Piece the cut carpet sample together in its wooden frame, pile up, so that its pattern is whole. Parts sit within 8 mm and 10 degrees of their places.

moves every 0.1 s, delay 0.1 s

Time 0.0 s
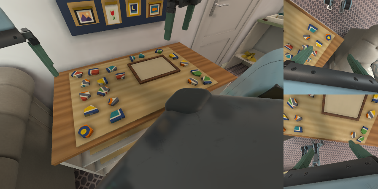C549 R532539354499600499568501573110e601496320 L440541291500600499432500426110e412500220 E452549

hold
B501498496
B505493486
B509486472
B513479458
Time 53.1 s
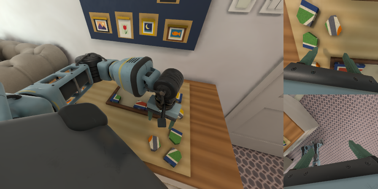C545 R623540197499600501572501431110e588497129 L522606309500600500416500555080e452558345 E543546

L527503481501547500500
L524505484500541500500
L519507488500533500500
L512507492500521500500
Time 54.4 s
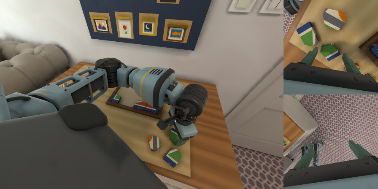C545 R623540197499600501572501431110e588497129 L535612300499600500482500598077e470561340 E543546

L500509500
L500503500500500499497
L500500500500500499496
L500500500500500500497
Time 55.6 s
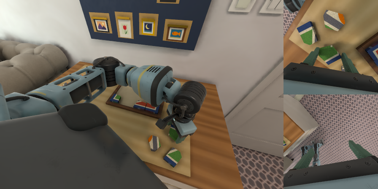C545 R623540197499600501572501431110e588497129 L534609301500600500473500596069e468559341 E543546

L476496520499461500500
L474499523499456500500
L473501524499453500500
L473500524500453500500
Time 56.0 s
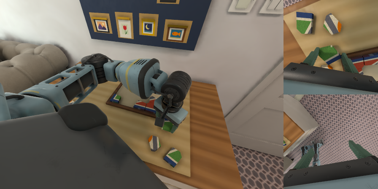C545 R623540197499600501572501431110e588497129 L524607309500600500427500568069e456558344 E543546

L472500524500453500500
L472500524500453500500
L473500523500453500500e465495499
L473500523500453500500e465492498
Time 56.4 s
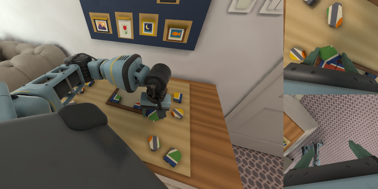C545 R623540197499600501572501431110e588497129 L513607320500600500400500505069e440558345 E543546

L473500523500454500500
L472500524500453500500
L473500524500454500500
L473500523500454500500
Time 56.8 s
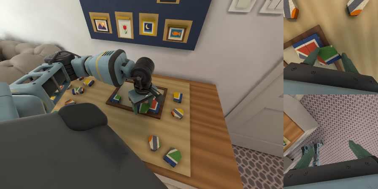C545 R623540197499600501572501431110e588497129 L501606330500600500421500439069e425556343 E543546

L473500523500454500500
L472500524500453499500
L473501523500454499500
L474502522500455500500
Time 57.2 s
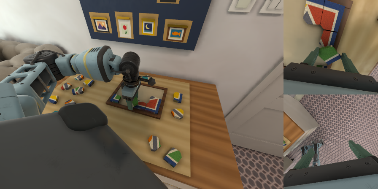C545 R623540197499600501572501431110e588497129 L489606340500600500478500403069e412553339 E543546

L478504519500463500500
L483505515500472500500
L490504509500482500500
L495503505500490500500
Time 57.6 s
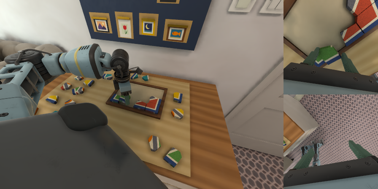C545 R623540197499600501572501431110e588497129 L480608348500600500532500405069e404551335 E543546

hold
L499501500500499500500
hold
hold
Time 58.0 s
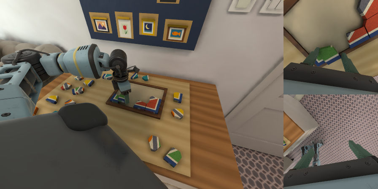C545 R623540197499600501572501431110e588497129 L478609350500600500542500409069e403551335 E543546

L501503500
L501507500
L500510500e502498501
L500511500
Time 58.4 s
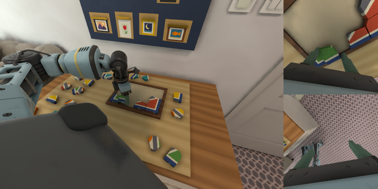C545 R623540197499600501572501431110e588497129 L478611350500600500541500409069e403551335 E543546

L499507500
L497505498
hold
hold
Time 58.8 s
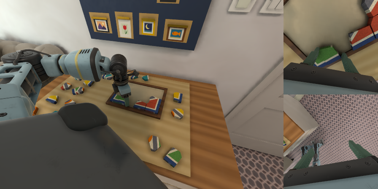C545 R623540197499600501572501431110e588497129 L478614349500600500541500409069e403551335 E543546

hold
L500500500500501500503
hold
hold
hold
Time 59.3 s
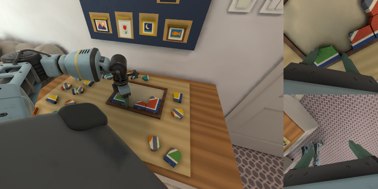C545 R623540197499600501572501431110e588497129 L478614349500600500541500409072e402551335 E543546

L500495500
L500487500
L503482496500501500497
L507482491500504500500
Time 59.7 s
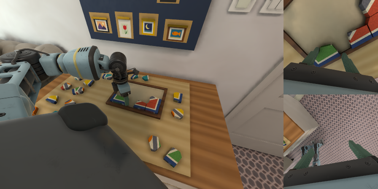C545 R623540197499600501572501431110e588497129 L478610349500600500540500409072e402550335 E543546

L514487482500508500500
L522494472500513500500
L529499463500517500500
L534500456500520500500
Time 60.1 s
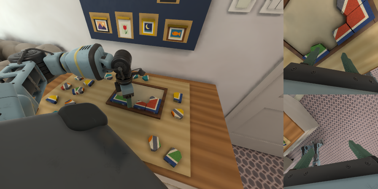C545 R623540197499600501572501431110e588497129 L487606338500600500523500403069e410552338 E543546

L537500453500521501500
L538500452500522500500e551512514
L538500452499522500500e554511511
L537500451499522500500e558511507
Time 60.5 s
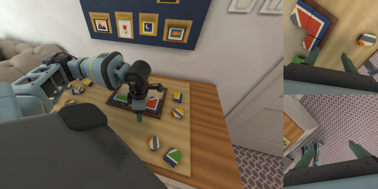C545 R623540197499600500572501431110e588497129 L500605320500600501495501400069e425557343 E543546

L538501451500522500500
L537501452500522500500
L537501452500522500500
L537502452500522500500
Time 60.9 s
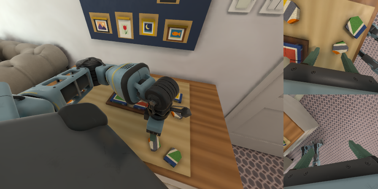C545 R623540197499600500572501431110e588497129 L516606299500600500463500407069e451562344 E543546

L533504457500520500500
L527506466499516500500
L518507477499510499500
L510506486500506499500
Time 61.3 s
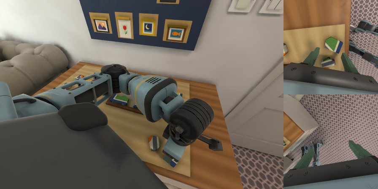C545 R623540197499600500572501431110e588497130 L529608282499600500439500420069e475565337 E543546

L505503493500503500500
hold
hold
hold
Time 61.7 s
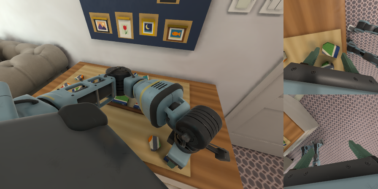C545 R623540197499600501572501431110e588497129 L531609279500600500436500423069e479566335 E543546

L500508501
L500516501500500500497e496504501
L500518501
L500514501
